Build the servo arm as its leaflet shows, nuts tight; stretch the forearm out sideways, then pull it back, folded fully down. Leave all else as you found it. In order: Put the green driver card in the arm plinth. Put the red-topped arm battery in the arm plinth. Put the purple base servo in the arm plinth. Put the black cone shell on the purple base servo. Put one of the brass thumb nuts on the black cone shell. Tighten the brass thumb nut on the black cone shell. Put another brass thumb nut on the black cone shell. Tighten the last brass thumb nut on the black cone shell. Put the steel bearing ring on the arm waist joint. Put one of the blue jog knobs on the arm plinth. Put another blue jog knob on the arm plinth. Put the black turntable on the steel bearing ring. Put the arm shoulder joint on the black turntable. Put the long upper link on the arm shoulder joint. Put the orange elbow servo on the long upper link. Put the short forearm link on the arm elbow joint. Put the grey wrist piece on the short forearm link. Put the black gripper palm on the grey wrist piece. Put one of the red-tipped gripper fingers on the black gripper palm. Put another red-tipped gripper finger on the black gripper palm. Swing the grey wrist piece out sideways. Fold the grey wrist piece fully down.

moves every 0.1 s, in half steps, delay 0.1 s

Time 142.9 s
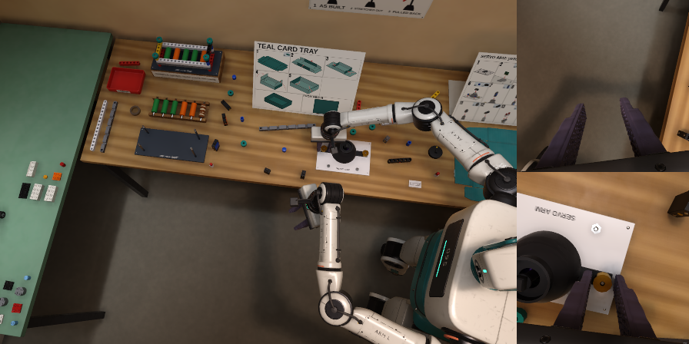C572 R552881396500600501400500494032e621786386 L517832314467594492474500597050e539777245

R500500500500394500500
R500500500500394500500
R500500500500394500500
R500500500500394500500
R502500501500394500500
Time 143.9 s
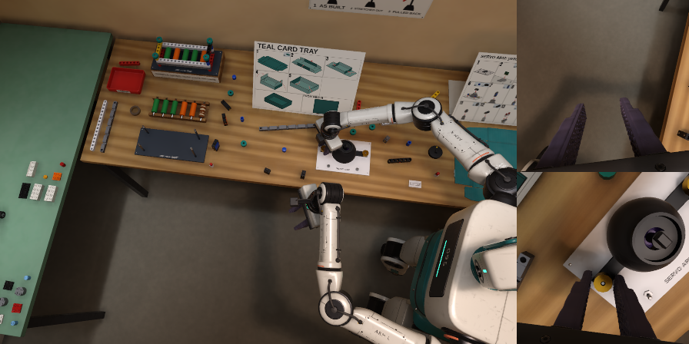C572 R552881396500600500551500414032e621785386 L517832314467594492474500597050e539777245

R500500500498394499500
R502500501498394499500
R500500500500402500481
R500500500500438500500
hold
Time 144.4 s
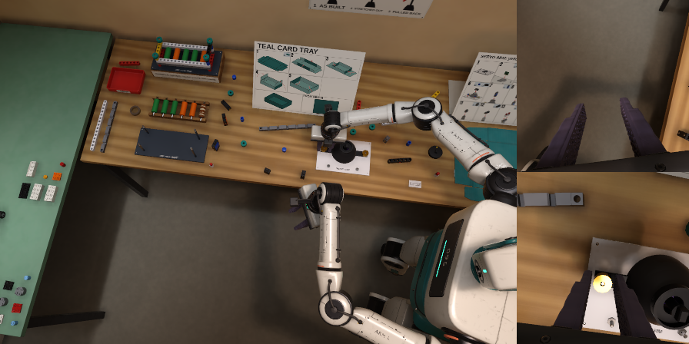C572 R552881396500600500600500496032e621785387 L517832314467594492474500597050e539777245

hold
hold
hold
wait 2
R500500500500544500500
R500500500500590500500e497494500
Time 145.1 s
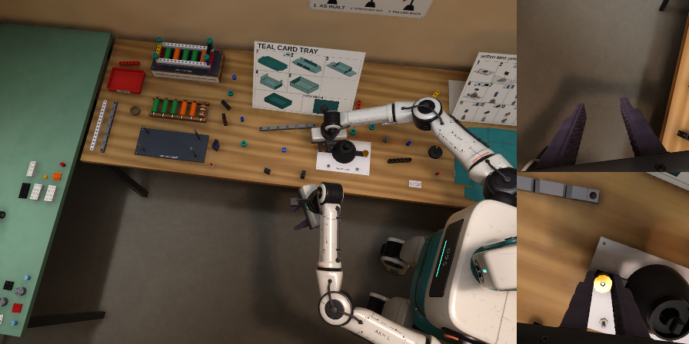C572 R552881396500600500600500505024e620785386 L517832314467594492474500597050e539777245

R500500500500604500500
R500500500502606501500
R500500500503608500500
R500500500500606500500
R500500500502606501500
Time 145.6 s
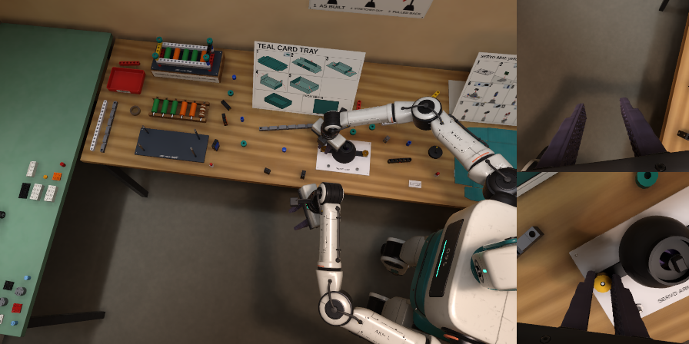C572 R552881396501600501562500422023e620785386 L517832314467594491474500597050e539777245

R500500500502606501500
R500500500502606501500
R500500500502606501500
R499500502502606501500
R499500502502606501500
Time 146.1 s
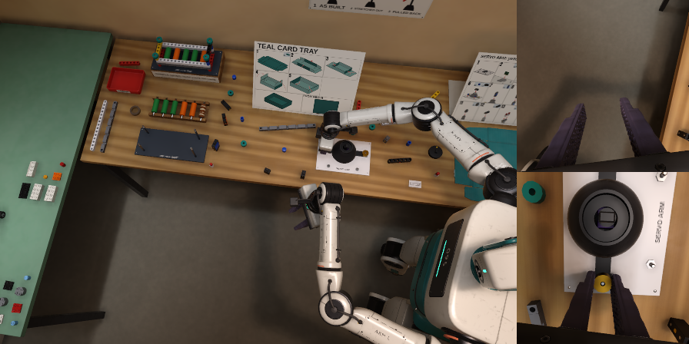C572 R552882396501600500466500406023e620786386 L517832314467594492474500597050e539777245

R499500502502608501500
R499500502503604500500
R500500500503578500500
R500500500500466500500
hold
